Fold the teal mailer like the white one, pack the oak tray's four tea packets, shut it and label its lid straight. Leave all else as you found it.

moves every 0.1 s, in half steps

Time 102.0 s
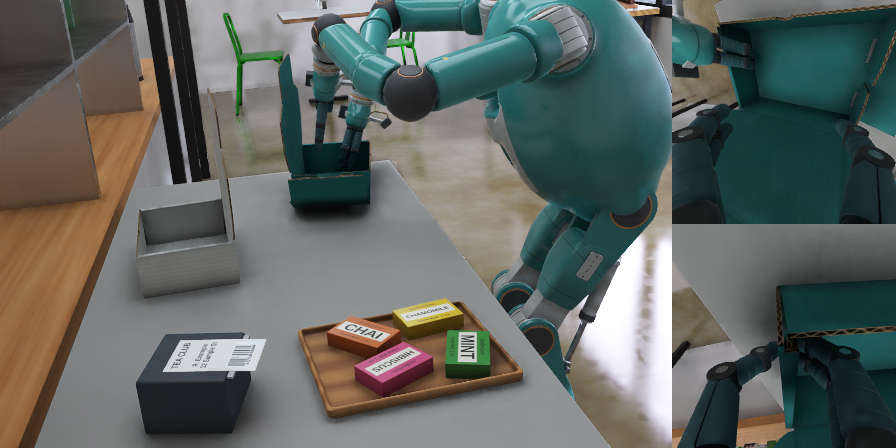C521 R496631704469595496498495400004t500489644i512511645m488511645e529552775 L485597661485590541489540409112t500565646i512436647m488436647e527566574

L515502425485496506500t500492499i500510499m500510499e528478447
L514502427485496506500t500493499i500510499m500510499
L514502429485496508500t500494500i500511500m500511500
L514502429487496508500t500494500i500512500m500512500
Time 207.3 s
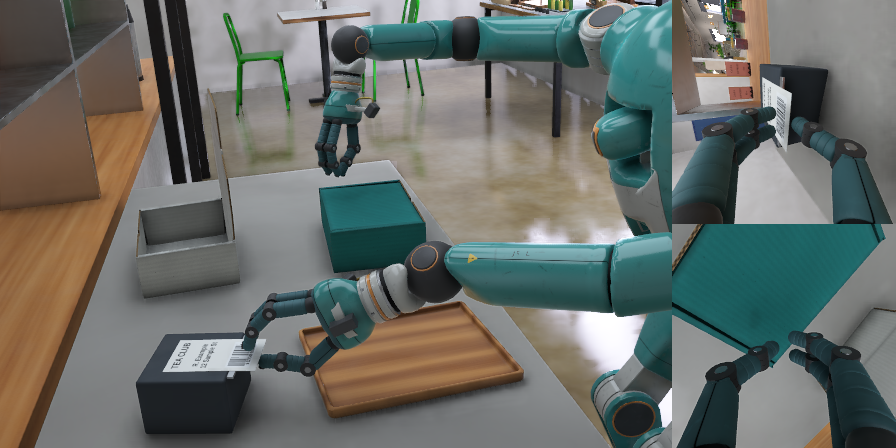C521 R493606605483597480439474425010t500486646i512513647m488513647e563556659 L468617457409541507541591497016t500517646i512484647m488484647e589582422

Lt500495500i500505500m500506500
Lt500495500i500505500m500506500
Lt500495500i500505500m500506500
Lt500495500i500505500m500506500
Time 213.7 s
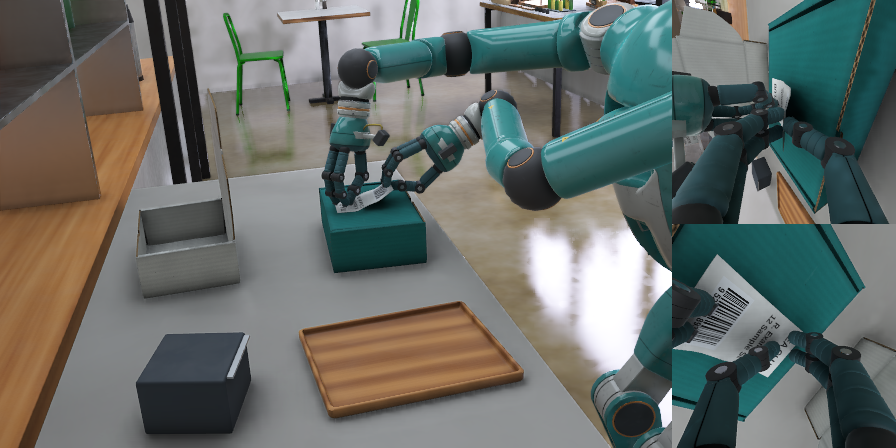C521 R496614584484597480439474425008t500488645i512513647m488513647e556562650 L518609589414550492549587505000t500506644i512493646m488494647e567590520

R502526500t500498501
Rt500496502
Rt500493503
Rt500492504
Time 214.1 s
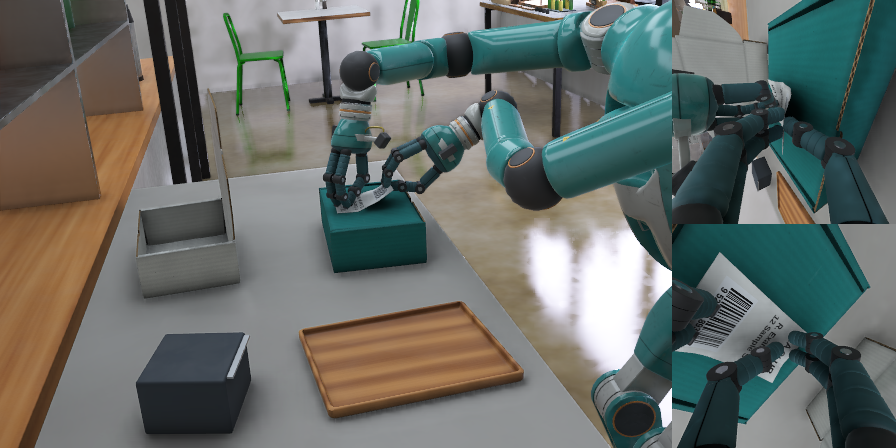C521 R496615584483597481439474425005t500491642i512513647m488513647e556563650 L518609589414550492549587505000t500506644i512494646m488494647e567590520

Rt500491505 Lt500493497i500507497m500508496
Rt500490505 Lt500498499i500502499m500503499
R498518498t500489505 Lt500501500i500499500m500499500
Rt500488505 Lt500502500i500498500m500498500
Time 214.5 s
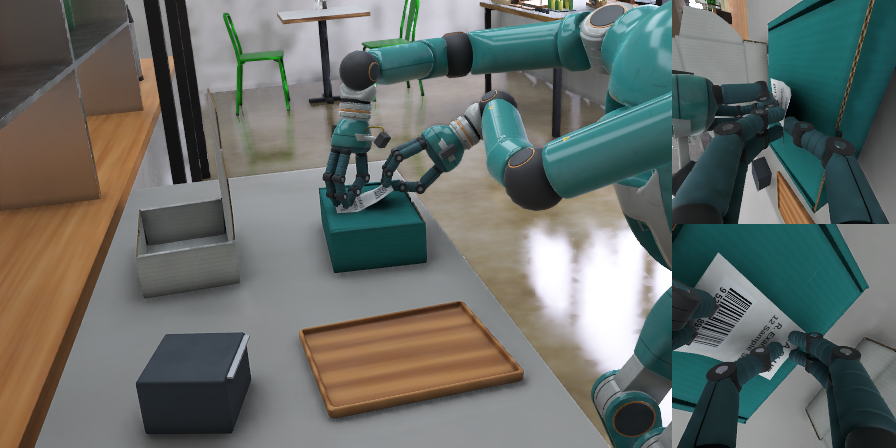C521 R496615584483597481439474425006t500490643i512513647m488513647e556563650 L518609589414550492549587505000t500507645i512493646m488493647e567590520

Rt500488506 Lt500503500i500496500m500496500
Rt500487506 Lt500504500i500495500m500495500
Rt500487506 Lt500513500i500488501m500487500
Rt500486505 Lt500515500m500489500
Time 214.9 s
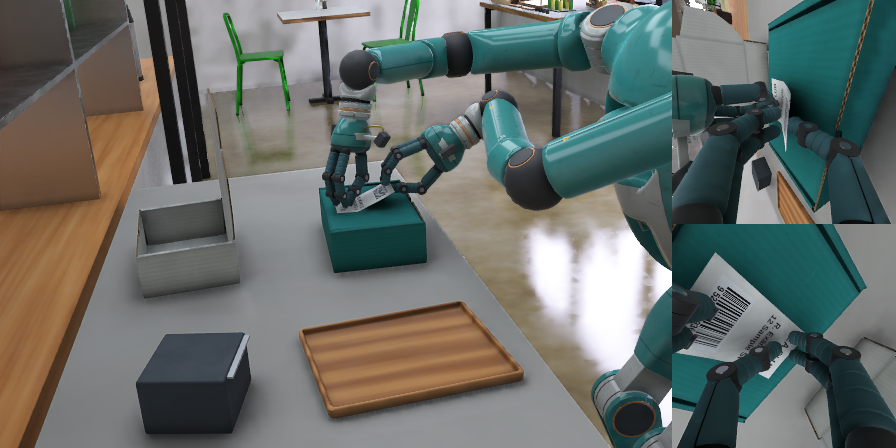C521 R496615584483597480439474425007t500489644i512513647m488513647e556562650 L518609589414550492549587505010t500514645i512487646m488487647e567590520

Rt500486505 Lt500514500
Rt500486505 Lt500509499
Rt500485505 Lt500504499i500498500
hold
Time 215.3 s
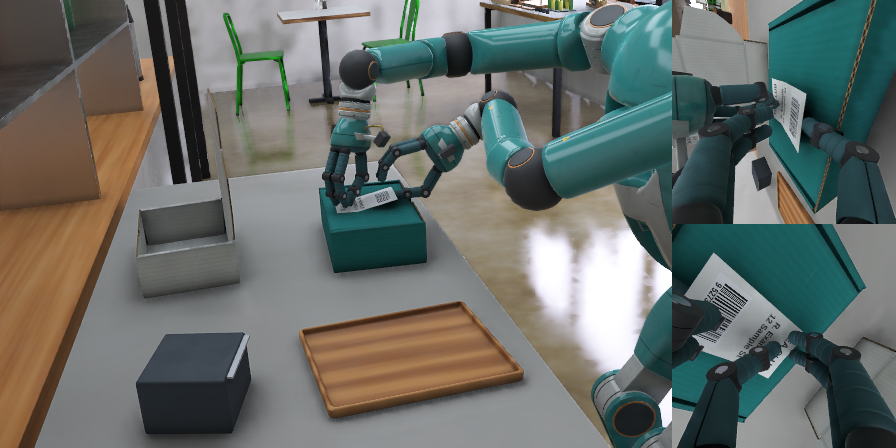C521 R496615584483597480439474425008t500488645i512513647m488513647e556562650 L518609589414550492549587505032t500528645i512480647m488479647e567590520

Rt500484505 Lt500499500
Lt500497500
Rt500484505 Lt500496500
Rt500484505 Lt500496500
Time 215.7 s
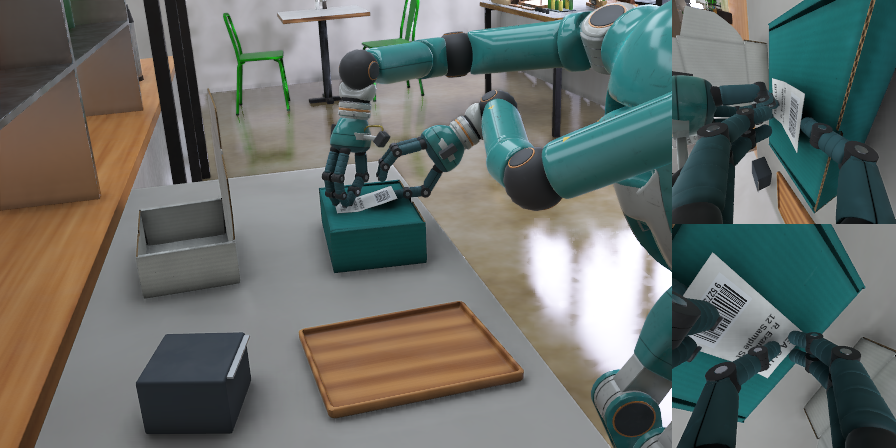C521 R496615584483597480439474425008t500487645i512513647m488513647e556562650 L518609589414550492549587505030t500526645i512479647m488479647e567590520

Lt500497500
Rt500484505 L502500500t500497500
L504498501
L508498501t500498500
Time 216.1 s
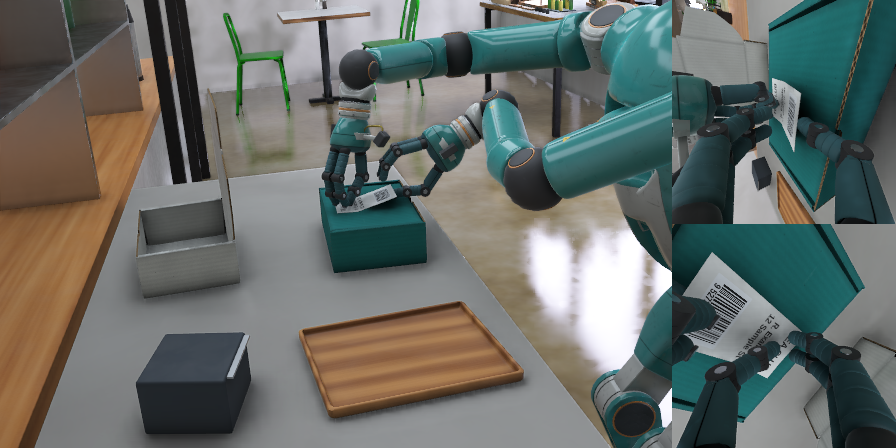C521 R496615584483597480439474425009t500487645i512513647m488513647e556562650 L518609589414550492549587505027t500523645i512479647m488479647e567590520

L512498502t500498500e498496500
L514498502t500499500
L512498502
L520500503
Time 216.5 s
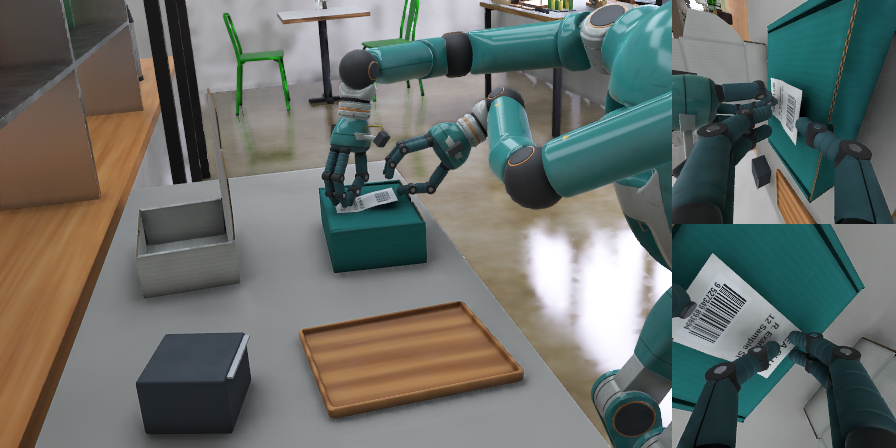C521 R496615584483596480439474425009t500487645i512513647m488513647e556562650 L522608590414550492549587505025t500522645i512479647m488479647e567590520

L522500503
L514500502
hold
hold
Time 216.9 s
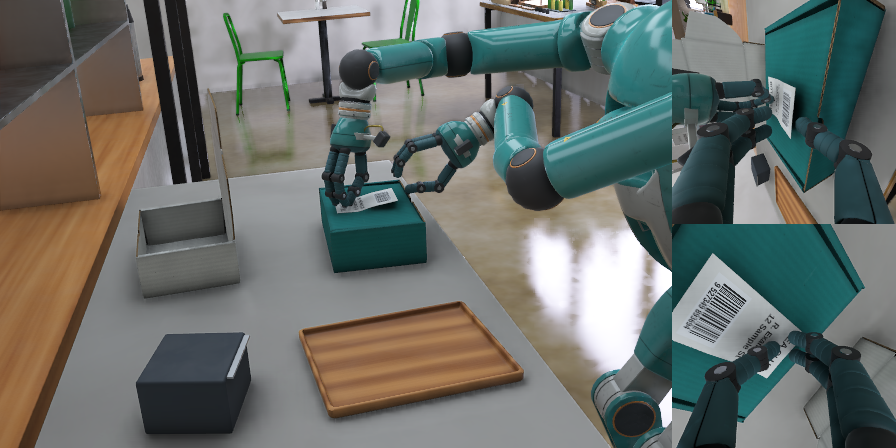C521 R496615584483596480439474425009t500487645i512513647m488513647e556562650 L525608590414550492549587505025t500522645i512479647m488479647e568590521

hold
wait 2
L496502501
hold
hold
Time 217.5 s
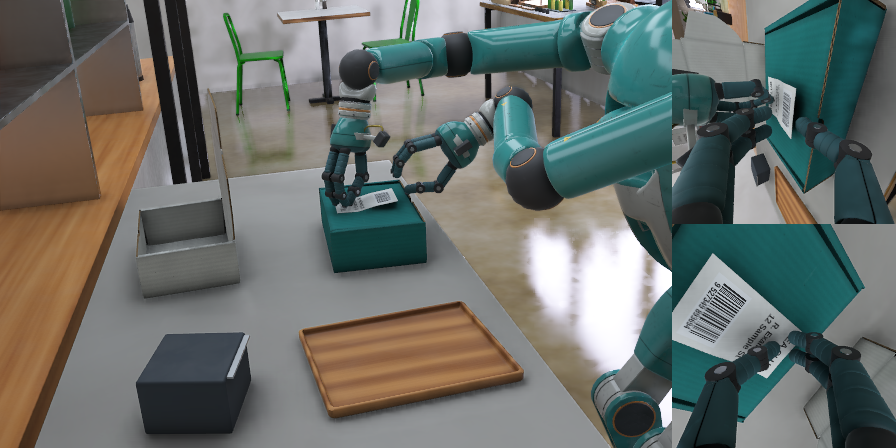C521 R496615584483596480439474425009t500487645i512513647m488513647e556562650 L525608590414550492549587505025t500522645i512479647m488479647e568590521

hold
R500506500508500489500 L513492467509512493500
R502490500517500482500 L528484433516522486500e472528399
R507490507523500479500 L530480415520526485500e475530379
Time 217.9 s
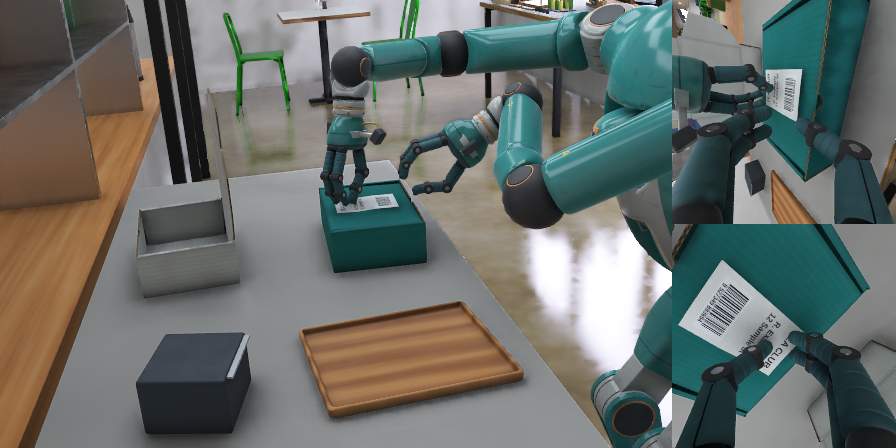C521 R496613584491599488437485423020t500475649i512513647m488513647e553561646 L529606581417555505555583506025t500522645i512479647m488479647e565594510

R514498516523500481500t500494502 L532478418519524482500e488528385
R510508514516500488500t500509498 L527478421513516478500e497522409
R503516507t500513496 L517478422508506471500e501512434
R500522500 L509478422503500464500e501506452
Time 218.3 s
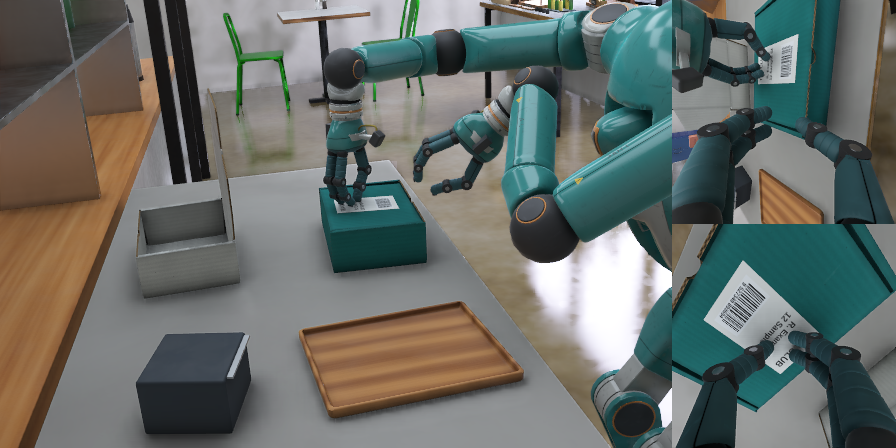C521 R498615587498600498437497423014t500482647i512513647m488513647e551560642 L534601564429568518570571507025t500522645i512479647m488479647e563598491

R500518500t500506498 L504478426501498462500e484474445
R500504500t500504499 L502480426501498462500e469448431
R504490499t500504499 L501476423501498464500e472444425
R534486501 L503478424501498464500e484452429
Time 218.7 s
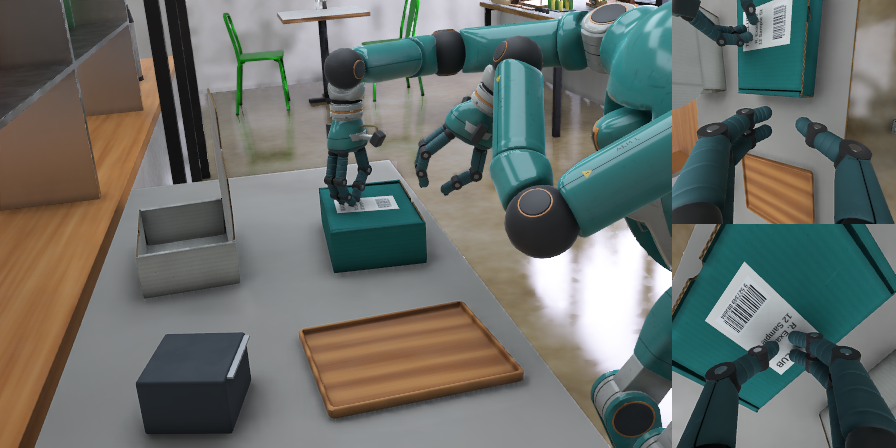C521 R499614586498600498437497423009t500487645i512513647m488513647e551560642 L535597548450585518587549508025t500522645i512479647m488479647e559590477

R562492507t500501500 L507476424501498464500e494456430
R548508507t500499500 L508476426501498462500e498456429
R516514502 L506478432501498464500e502454430
R500520498 L500490456501500478500e502468454
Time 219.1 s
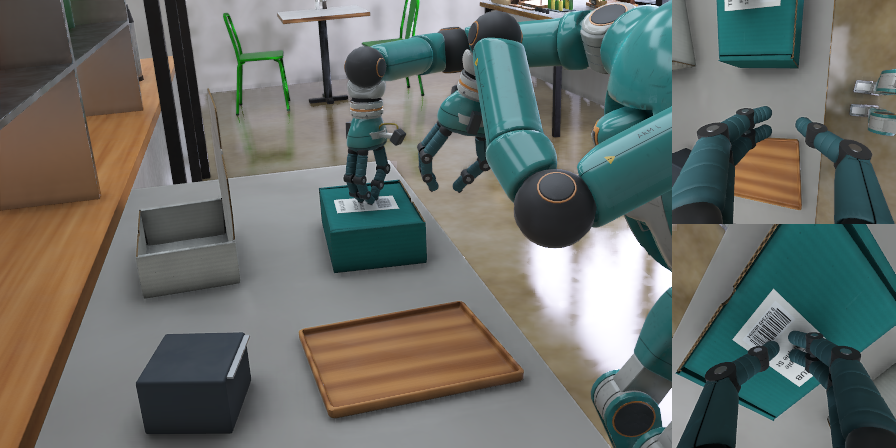C521 R507615587498600498437497423010t500486645i512513647m488513647e554560648 L537592533473594519596526510025t500522645i512479647m488479647e558580462

R498516498
R500498500 L502502500498500498500
R506486501e501486504 L500500502
R532484503
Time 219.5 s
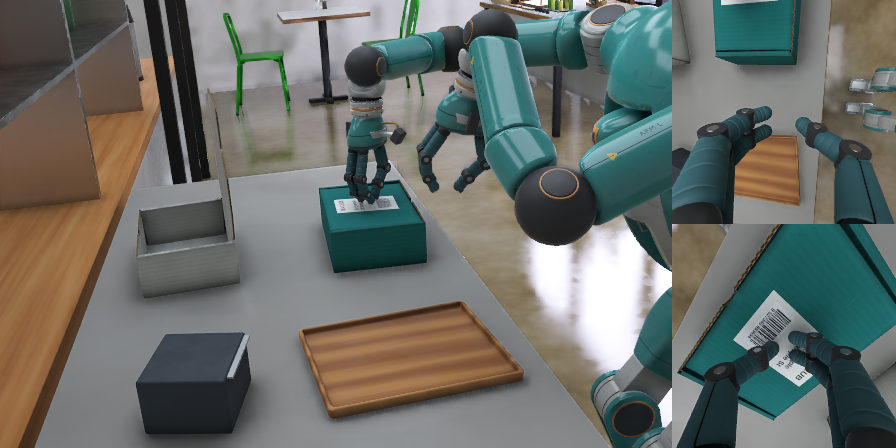C521 R508614587498600498437497423010t500486645i512513647m488513647e554559648 L537592532474595518597524510025t500522645i512479647m488479647e558579460

R558494506
R546508506
R516514502
R500518500
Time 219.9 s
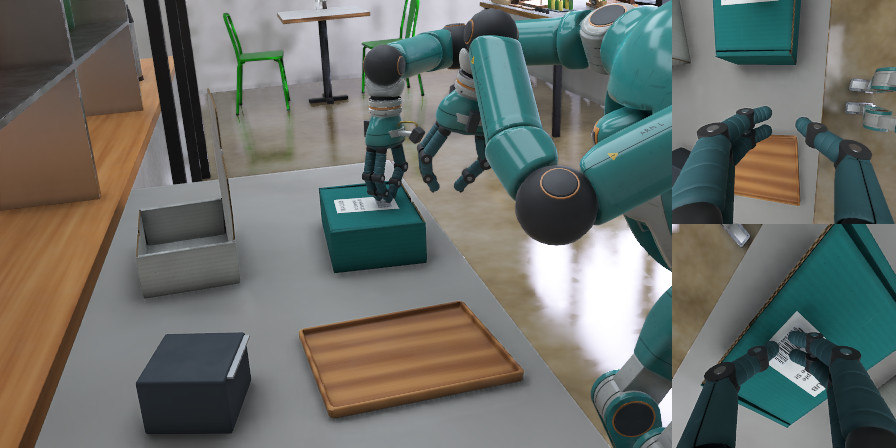C521 R515615588498600497437497423010t500486645i512513647m488513647e557558652 L537592532474595518597524510025t500522645i512479647m488479647e558579460

R498516500
R500498500
R500484500t500500501
R498482500
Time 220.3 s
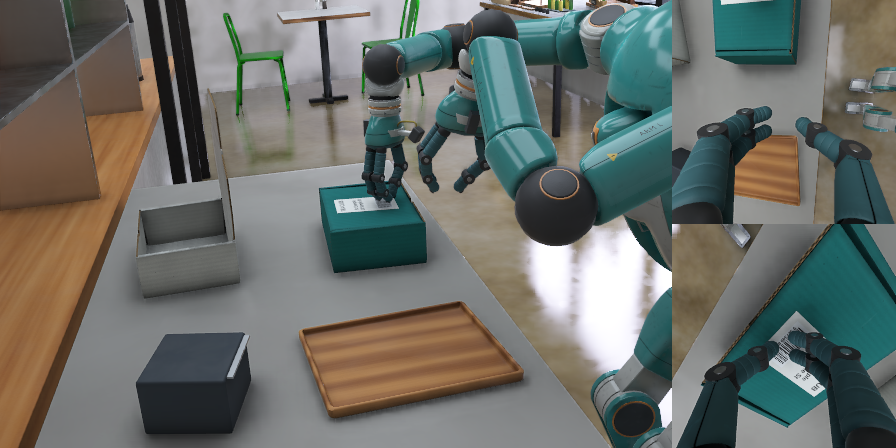C521 R515614588498600497437497423010t500486645i512513647m488513647e557558652 L537592532474595518597524510025t500522645i512479647m488479647e558579460

hold
hold
R500500500
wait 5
R504466517t500492500i500508500m500508500
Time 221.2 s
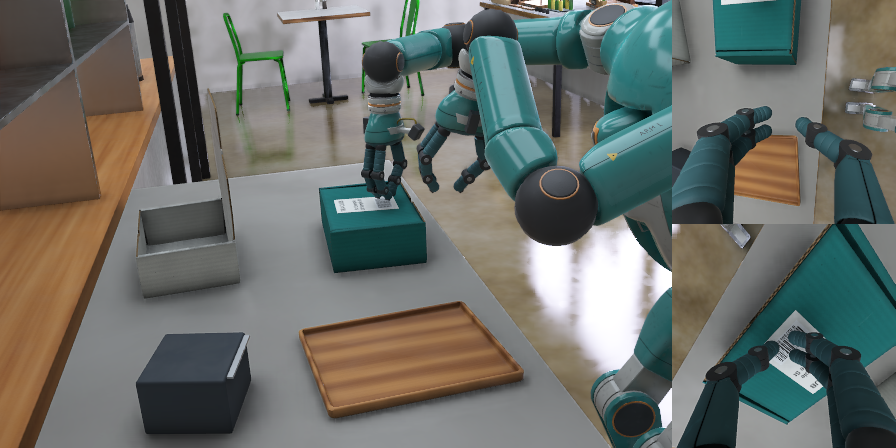C521 R515613588498600498437497423010t500486646i512513647m488513647e557558652 L537592532474595518597524510025t500522645i512479647m488479647e558579460

R509436540496500497500t500487500i500513500m500513500
R511442566492498497500 L502500500
R512468589489498494500
R510482600487500494500e570472564
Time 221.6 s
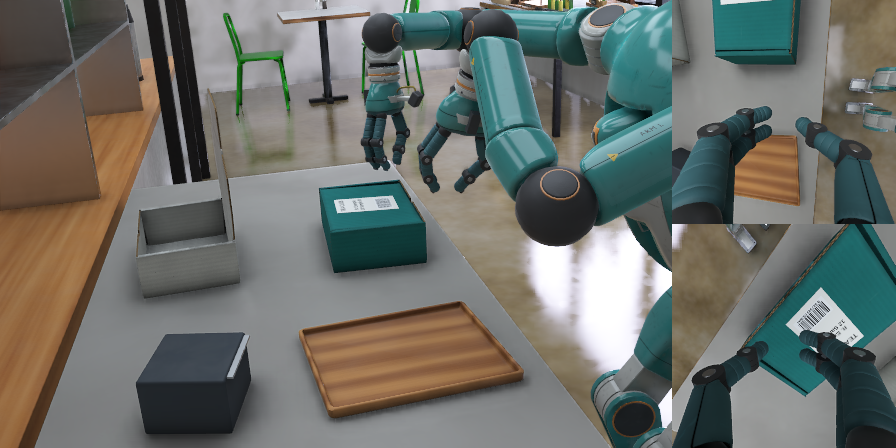C521 R518602604501600491437494422035t500473646i512525647m488525647e566552662 L537592532474595518597524510025t500522645i512479647m488479647e558579460

R510484602485500494500 L500500500
R510484602487498494500
R510486600487498494500
R510484600487498494500
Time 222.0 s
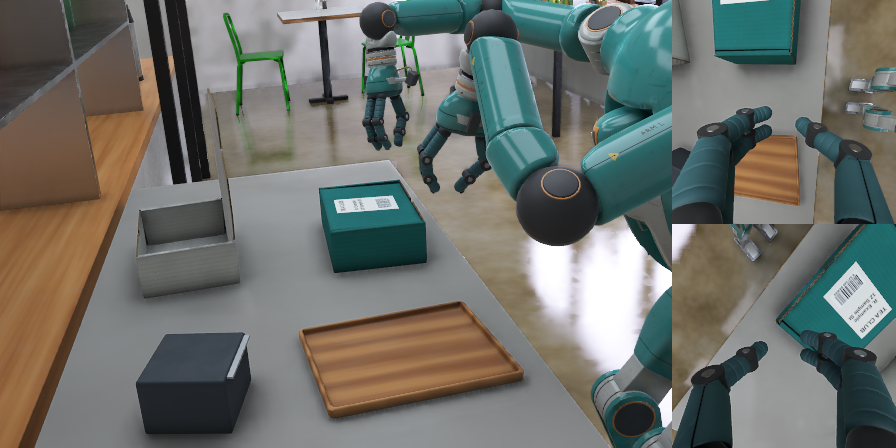C521 R520598626505598480437488423036t500473646i512526647m488526647e580546673 L537592532474595518597524510025t500522645i512479647m488479647e559579459

R510484602487498494500
R512486601487498494500
R511486594486498496500
R506492559
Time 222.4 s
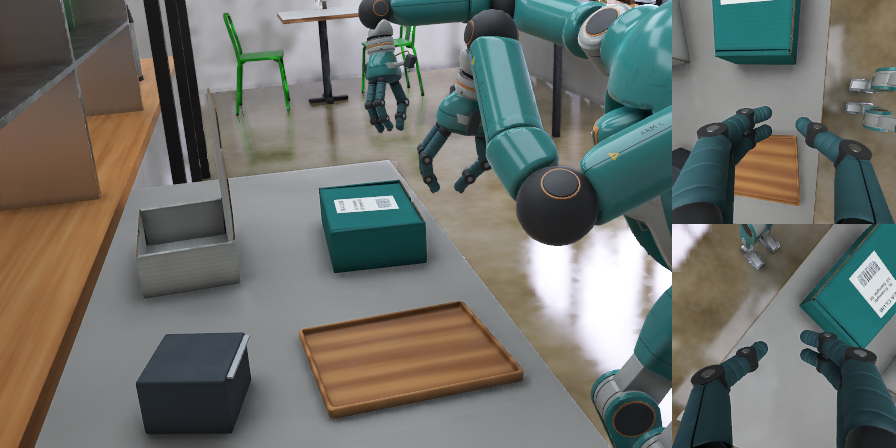C521 R522595646509595471438482424036t500473646i512526647m488526647e590542677 L537592532474595518597524510025t500522645i512479647m488479647e559579459

R501498520
hold
hold
hold
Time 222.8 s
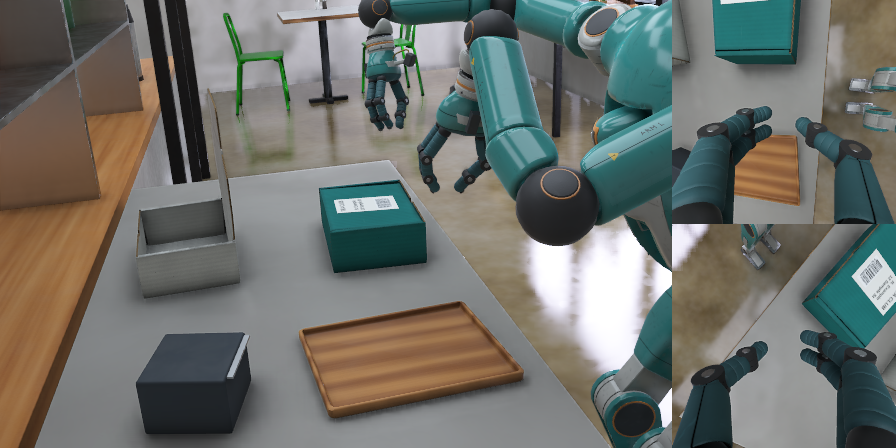C521 R522595647509595471438483424036t500473646i512526647m488526647e590542678 L537592532474595518597524510025t500522645i512479647m488479647e559579459

hold
hold
hold
hold
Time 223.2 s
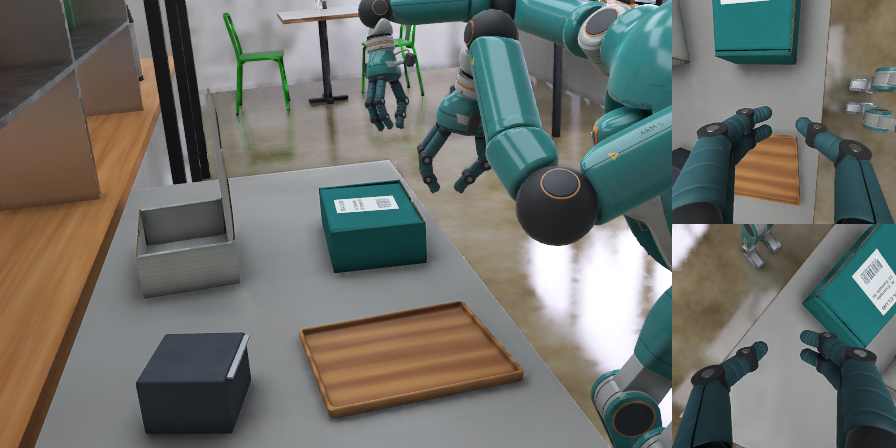C521 R522595647509595471438483424036t500473646i512526647m488526647e590542678 L537592532474595518597524510025t500522645i512479647m488479647e559579459

hold
hold
hold
hold
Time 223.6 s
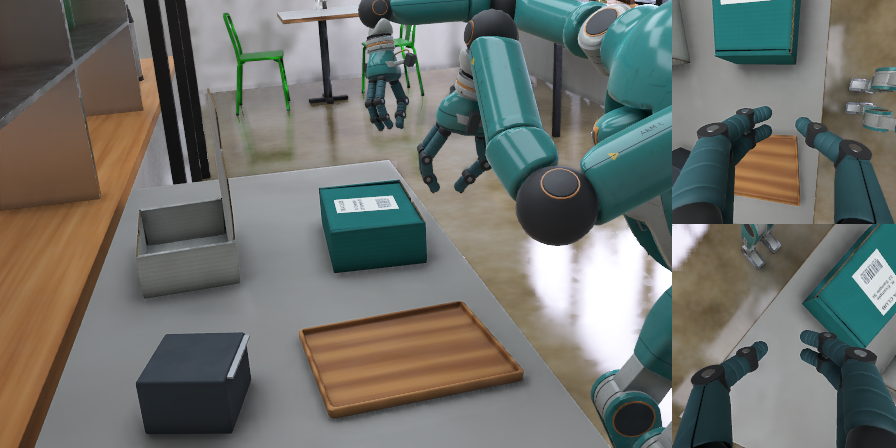C521 R522595647509595471438483424036t500473646i512526647m488526647e590542678 L537592532474595518597524510025t500522645i512479647m488479647e559579459

done
